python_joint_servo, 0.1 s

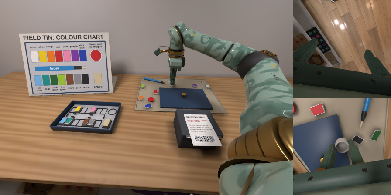R joints 124 80 -94 86 -133 125 -78, 502 -547 68, 0 -2 -100, 64 -77 2, 31. L joints 149 82 -102 144 163 -128 110, 338 308 105, -2 0 -100, 0 100 0, 110. Torso joints 147. Base. Head -46 37. Camera 220 -63 369, 55 -57 -61, -72 -69 0
right.servo_j([2.167, 1.396, -1.649, 1.499, -2.325, 2.187, -1.358])
right.gripper.move(0.031)
left.servo_j([2.599, 1.431, -1.785, 2.506, 2.837, -2.233, 1.914])
left.gripper.move(0.110)
torso.move(0.147)
base.move(0.000, 0.000, 0.000)
head.move(-0.807, 0.654)

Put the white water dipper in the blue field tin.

right.servo_j([2.131, 1.337, -1.611, 1.601, -2.286, 2.181, -1.188])
right.gripper.move(0.000)
left.servo_j([2.599, 1.432, -1.785, 2.506, 2.836, -2.232, 1.913])
